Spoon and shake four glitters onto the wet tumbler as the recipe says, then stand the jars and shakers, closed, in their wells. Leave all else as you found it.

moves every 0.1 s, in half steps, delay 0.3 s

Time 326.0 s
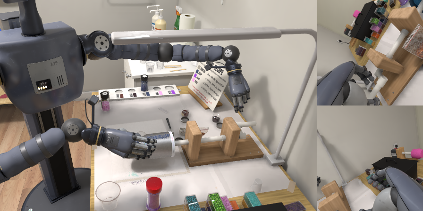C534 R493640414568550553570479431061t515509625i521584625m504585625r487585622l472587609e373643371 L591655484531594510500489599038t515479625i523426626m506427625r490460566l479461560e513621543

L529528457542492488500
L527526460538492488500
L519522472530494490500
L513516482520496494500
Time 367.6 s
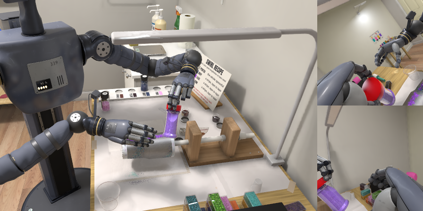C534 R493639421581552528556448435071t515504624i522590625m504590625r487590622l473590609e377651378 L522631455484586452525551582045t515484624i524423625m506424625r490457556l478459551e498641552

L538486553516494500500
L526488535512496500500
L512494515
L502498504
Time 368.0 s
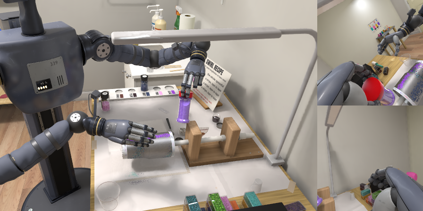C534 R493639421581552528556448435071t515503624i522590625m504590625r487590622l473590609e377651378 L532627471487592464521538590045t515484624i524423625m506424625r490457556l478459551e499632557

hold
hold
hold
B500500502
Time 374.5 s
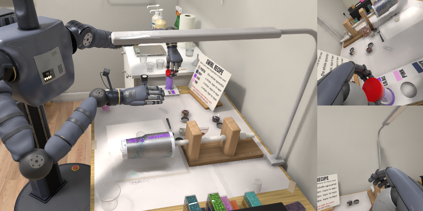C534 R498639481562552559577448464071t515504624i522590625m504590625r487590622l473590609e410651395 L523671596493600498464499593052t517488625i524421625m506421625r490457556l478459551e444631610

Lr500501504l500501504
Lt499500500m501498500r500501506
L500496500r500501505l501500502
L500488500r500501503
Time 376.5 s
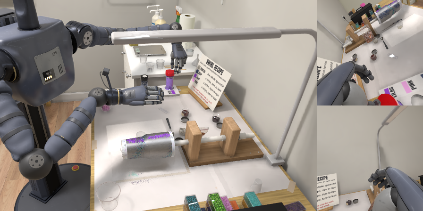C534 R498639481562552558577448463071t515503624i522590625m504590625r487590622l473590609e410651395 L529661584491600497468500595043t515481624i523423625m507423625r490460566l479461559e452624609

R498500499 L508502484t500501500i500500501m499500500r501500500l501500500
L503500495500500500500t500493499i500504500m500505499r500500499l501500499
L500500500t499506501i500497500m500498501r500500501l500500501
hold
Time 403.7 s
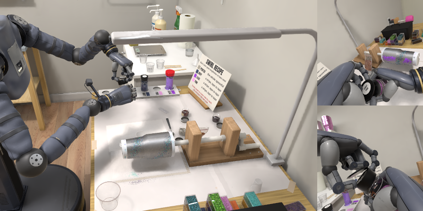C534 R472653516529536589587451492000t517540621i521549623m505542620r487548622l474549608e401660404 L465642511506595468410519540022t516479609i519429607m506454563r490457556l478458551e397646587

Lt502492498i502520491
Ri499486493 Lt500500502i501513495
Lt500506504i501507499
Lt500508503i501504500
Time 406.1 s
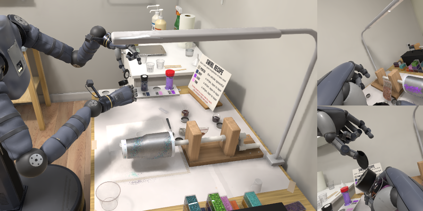C534 R472654515528537589587451493000t515540621i520549623m504542620r487548622l472548608e402659404 L473619513542579455421556524047t515496623i515411624m506457574r490459566l479461560e395649587

Rt500525488l503497498 L489492507
hold
hold
hold
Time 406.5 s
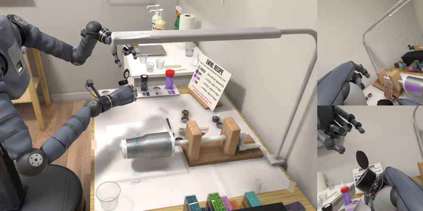C534 R472654515528537589587451493000t515540621i520549623m504542620r487548622l472547607e402659404 L469617515542579455421556524047t515496623i515411624m506457574r490459566l479461560e394648590

R510498487498500496500
R522498471496502495500
R540498450493502493500
R553496432489502491500e510460457
R562494421486502489500
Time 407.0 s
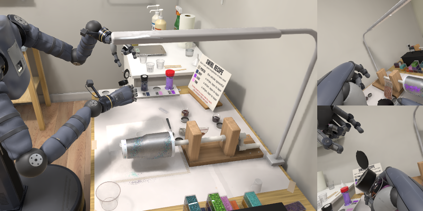C534 R474653513529537588586449494000t515540621i520549623m504542620r487548622l473547606e402658402 L469617515542579455421556524047t515496623i515411624m506457574r490459566l479461560e394648590

R564496418486502489500
R566496416486502489500
R566496416487504487500t500525489l501498500
R566494416487504487500
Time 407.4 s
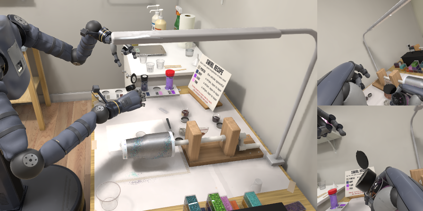C534 R488653496533543584581442498000t515540621i520549623m504542620r487548622l473547606e403650393 L469617515542579455421556524047t515496623i515411624m506457574r490459566l479461560e394648590

R564498418486502489500
R567496417484502488500
R566496419484504488500t499525489l503497499
R564494418487504487500
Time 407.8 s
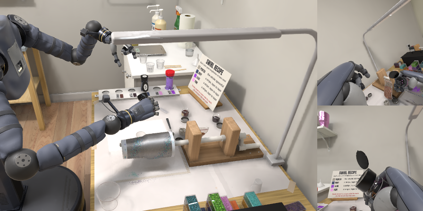C534 R501652479539548579576435502000t515540621i520549623m504542620r487548622l472547607e404646390 L469617515542579455421556524047t515496623i515411624m506457574r490459566l479461560e394648590

R564496418487504487500e517502518
R562496421486504489500
R558498428487502490500
R542498446491502492500
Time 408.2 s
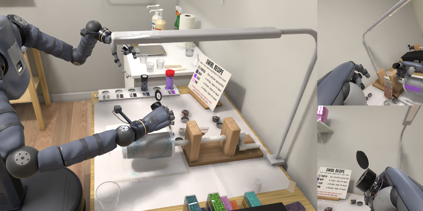C534 R516652461545552573570429508000t515539621i520548623m504542620r487548622l472547607e407644391 L469617515542579455421556524047t515496623i515411624m506457574r490459566l479461560e394648590

R528498466494502494500
R512498484
R503498495
hold
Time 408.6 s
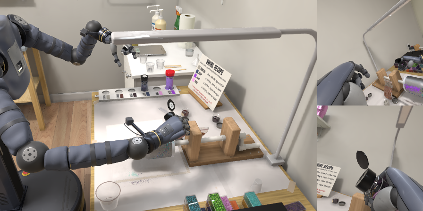C534 R528651446550555567565425513000t515539621i520548623m504542620r487548622l472547607e412643395 L469617515542579455421556524047t515496623i515411624m506457574r490459566l479461560e394648590

hold
R501500498488500493500
R502504497473500483500
R503506495453500469500
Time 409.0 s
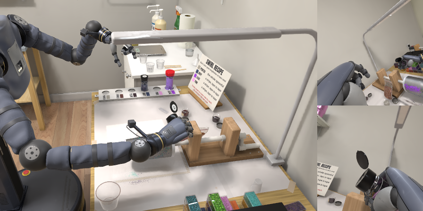C534 R528651445550554567564425513000t515539621i520548623m504542620r487548622l472547607e412642396 L469617515542579455421556524047t515496623i515411624m506457574r490459566l479461560e394648590

R504510493439500458500
R501512491436500456500i499485493l504496499
R498512492440500461500
R489508491458500472500
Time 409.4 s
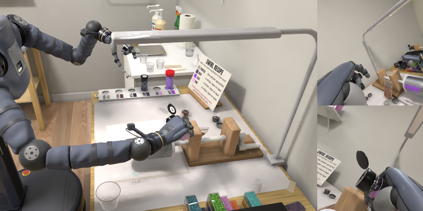C534 R530653443563561548547421539000t515539621i520548623m504542620r487548622l472547607e412642395 L469617515542579455421556524047t515496623i515411624m506457574r490459566l479461560e394648590

R479504492479500485500i498486493l504497498
R471502494490500494500
R468500495
R466500494i498488494l504497499
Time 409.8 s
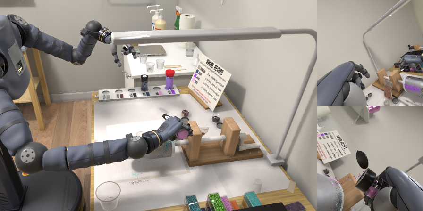C534 R528655441576558528531429564000t516539621i522549623m504542620r487548622l472546607e408644393 L469617515542579455421556524047t515496623i515411624m506457574r490459566l479461560e394648590

R466500494
R468502495i499485492
R469502493i502481490l505498499
R468502495
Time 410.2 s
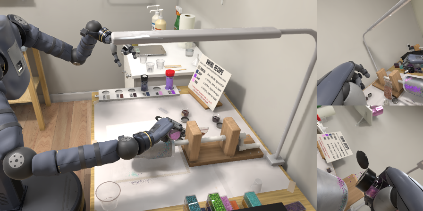C534 R520655439577558527530430565000t515540621i517550623m504542620r487548622l471545607e402644387 L469617515542579455421556524047t515496623i515411624m506457574r490459566l479461560e394648590

R468500495i499485493e472506485
R468502495i499486494l505497498e471506487
R466502494e470502484
R466502494t498525489i499484492e471498482
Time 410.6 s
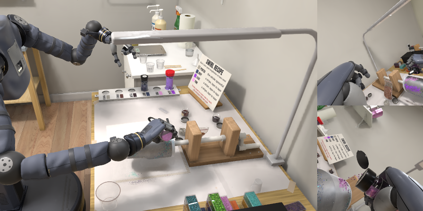C534 R513656438577558527530430565000t515540621i521549623m504542620r487548622l472546607e396644383 L469617515542579455421556524047t515496623i515411624m506457574r490459566l479461560e394648590

R468504495e473498483
R469502493
R468502495
R468502495
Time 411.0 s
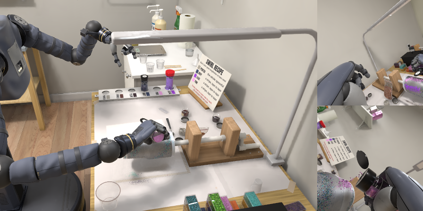C534 R506656436577558527530430565000t515540621i520549623m504542620r487548622l472545607e389644379 L469617515542579455421556524047t515496623i515411624m506457574r490459566l479461560e394648590

R468502495502500501500
R470502496507500504500
R473500498515500509500
R478494501535500524500
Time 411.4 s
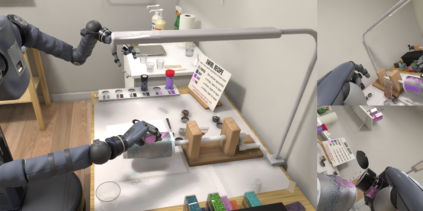C534 R499657435577558527530430564000t515540621i521549623m504542620r487548622l472545607e383644376 L469617515542579455421556524047t515496623i515411624m506457574r490459566l479461560e394648590

R485490505553498537500
R491488506563500543500
R493488507564500544500
R496490507552500534500
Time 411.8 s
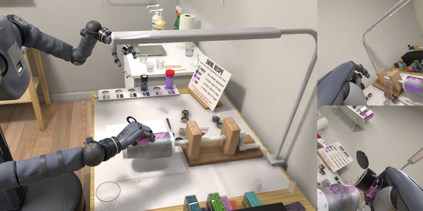C534 R494656436566561543543422546000t515540621i521549623m504542620r487548622l472545607e380643374 L469617515542579455421556524047t515496623i515411624m506457574r490459566l479461560e394648590

R497494505533500523500
R498498503516500512500
hold
hold
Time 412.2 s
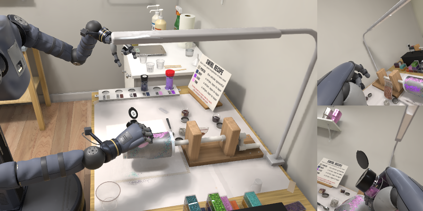C534 R493654438551556566563424515000t515540621i521549623m504542620r487548622l472546607e380642374 L469617515542579455421556524047t515496623i515411624m506457574r490459566l479461560e394648590

hold
hold
hold
hold
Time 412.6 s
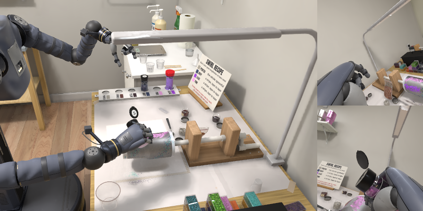C534 R492654438550555567565425514000t515540621i521549623m504542620r487548622l472546607e380642374 L469617515542579455421556524047t515496623i515411624m506457574r490459566l479461560e394648590

hold
hold
Lt500501500i500499500m500500501
Lt500505501i502494501m499498514
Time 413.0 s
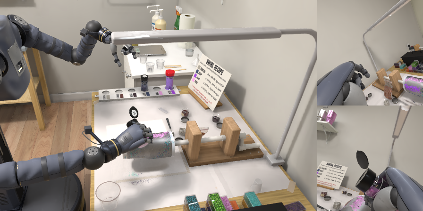C534 R492654438550555567565425514000t515540621i521549623m504542620r487548622l472546607e380642374 L469617515542579455421556524047t515496623i515411624m506457574r490459566l479461560e394648590

Lt500510501i505490501m498488534
Lt500513500i506487500m499458546
Lt500511499i506493500m501448534
Li504495499m502459514
Lm502474501
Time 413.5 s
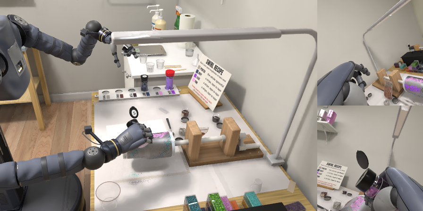C534 R492654438550555567565425514000t515540621i521549623m504542620r487548622l472546607e380642374 L469617515542579455421556524071t515506624i520399625m504442612r490459566l479461560e394648590

Ri499485492m500499499
Rt498524488i499486492 Lt500499500i500501500m500498499
R499500509502500504500t499524489i499486493 L502500497499500502500t500491501i500513501m500512500
R497498524505500508500t499523489 L507500493500500504500t500484501i500516501
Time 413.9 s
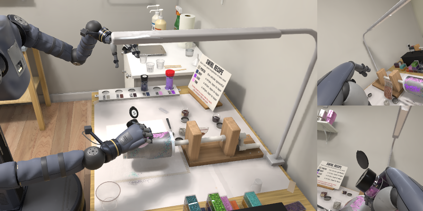C534 R492654438550555567565425514000t515540621i520549623m504542620r487548622l472545607e380642374 L469617515542579455421556524096t515512623i524394624m507395625r490459566l479461560e394648590

R497496547509498512500t499524490i499485493m501499500 L516502489499500509500t500489501i500509500m500506500
R497498571513498522500 L525504482499500513500t500485501i500505501m500506500r500500499l500500499
R496496587517498527500 L530504478498500518500t500497500i500502500m500504500r500501500l500499500
R495496593519496530500t499525489m500498499 L532504475499500521500t500489500i500507500m500505500r500500499l500500499
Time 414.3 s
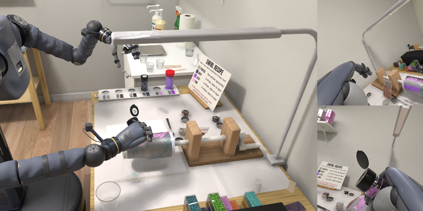C534 R492654444546555569568428511000t515540621i521549623m504542620r487548622l472545607e382641374 L471617514539580454419553524076t515498624i524409625m507406625r490459566l479461560e396647588

R495498596519496530500 L532504475500498519500t500503500i500500499m500501500r500500501l500500501
R496496594519496530500 L532504475498498518500t500504500i500498500
R493496596519496530500 L532504475498500518500e529466480
R493498596516496531500 L532504475498500518500e530454490
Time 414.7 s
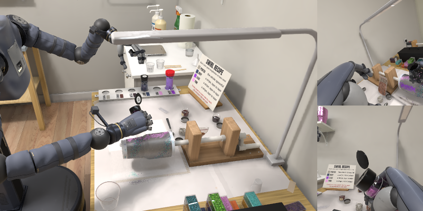C534 R491653467531553579584446503000t515540621i521549623m505542621r487548622l472546607e394635376 L478619508526585454411539523065t515492625i524413625m506411625r490460566l479461560e403642582

R494500595517496529500 L532504478498498518500e527450493
R496498591516498528500 L530504478498498518500e526450492
R495498574513498524500 L523502481501500514500e521460489
R498498550509498515500 L516502489499500509500
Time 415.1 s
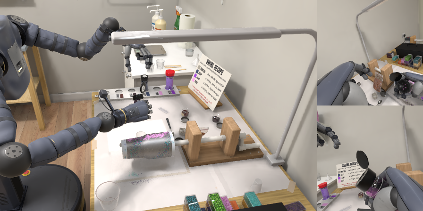C534 R489652486518548586593464500000t515540621i521549623m505542621r487548622l472546607e407632383 L484620503515587453407528522069t515495625i524410625m506411625r490460566l479461560e409633578

R498498527505498508500e517496515 L508506491500500504500
R498498511e509494505 L500512493
R499498502500500500500e503496499 L488520493
L477528495
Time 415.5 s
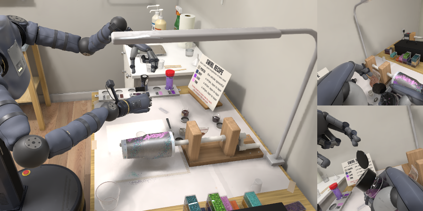C534 R488652498511543590597476499000t515540621i521549623m505542621r487548622l472546607e414632389 L488621500508588453405520522070t515495625i524410625m506411625r490460566l479461560e412627576

L467526501
L457520504
L455518508
L457520504
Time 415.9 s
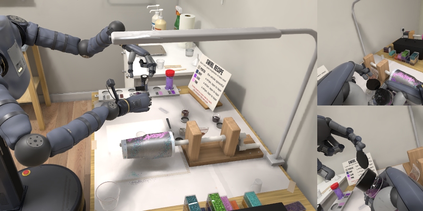C534 R488652498511543590597477499000t515540621i521549623m505542621r487548622l472546607e415631390 L484626499508588453405521522070t515495625i524410625m506411625r490460566l479461560e410632577

L465524500
L472526497
L479524496
L484520495
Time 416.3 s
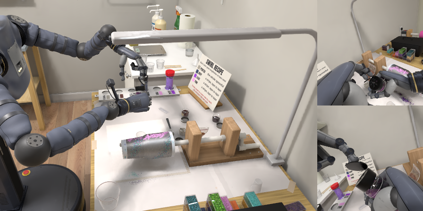C534 R488652498511543590597476499000t515540621i521549623m505542621r487548622l472546607e415631389 L475631500508588453405521522070t515495625i524410625m507411625r490460566l479461560e406638581

L491518495
L495516492
R500498500 L495518492
L495520492501500503500
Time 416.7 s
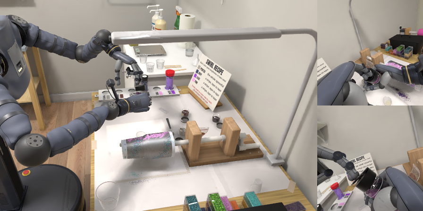C534 R488652498511543590597476499000t515540621i521549623m505542621r487548622l472546607e415631389 L471635499508588453405521522070t515495625i524410625m507410625r490460566l479461560e403641582

L495524490i500501500
L495526490
L495526490i500502500m499503501
L494524491
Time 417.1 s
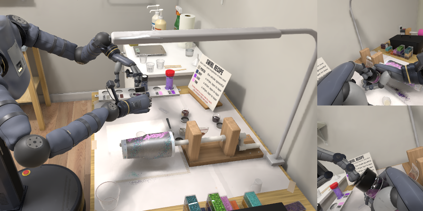C534 R488653498511543590597476499000t515540621i521549623m505542621r487548622l471546607e414632389 L471637498510588453405522521071t515495625i524409625m507409625r490460566l479461560e402643582

Ri499486494l507497498 L495522492i500503500
L495522492m499504502
Ri499485492 Lm499504502
Ri501482491l505498499 Li500503501m499505502
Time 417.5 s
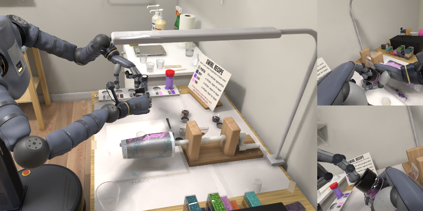C534 R488654497511542590597476499000t514540621i519549623m505542621r487548622l472547607e413633389 L471638497511587452405523521071t515496625i524409625m506409624r490460566l479461560e402644582

Rt506531483i500483491l501504502 Li500503501m500505502
L495524492
L495526490
L495530490
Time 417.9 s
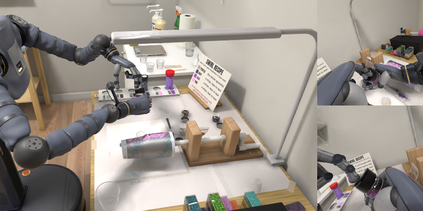C534 R488654497511542590597476499000t515540621i520548623m505543621r487548622l471549608e413634389 L471638497511587452405524521070t515496625i524411626m506410625r490460566l479461560e401644582

L495532490
L495530490m499505502
hold
L494526491
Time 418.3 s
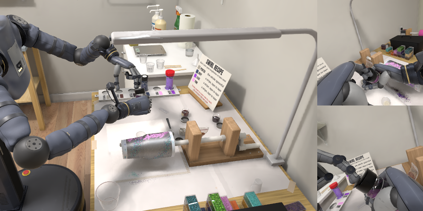C534 R488654497511542590597476499000t515541620i520549623m505543621r487548622l469553609e413634389 L471639497512587452405524520070t515496625i524411626m507410625r490460566l479461560e401645581

Li500502500
Lt500501500i500501500
L500522493t500500499i500500499m500502501l500500499
L507518493499504509500t501487500i500506500m500507500r500500498l500500498
L519508493496502507500t502470497i499514500m500515498r500500497l500500497
L532498494495500504500t503460491i498521498m499522496r500500497l501500497
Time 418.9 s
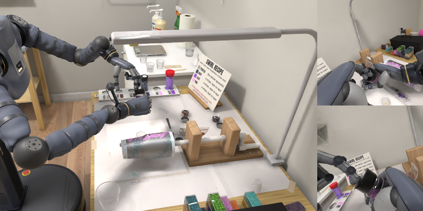C534 R488655497511542590597476499000t515541620i520549623m505543621r487548622l469553609e413634389 L471639496512587452405524520070t515496625i524411625m506410625r490460566l479461560e401645581

L543490496495500504500t499510500i500496500m500497501r500500501l500500501
L545484499495500501500i501487501l500500502
L538482500496500500500i501480502
L527486498496500500500i501488500m500491502
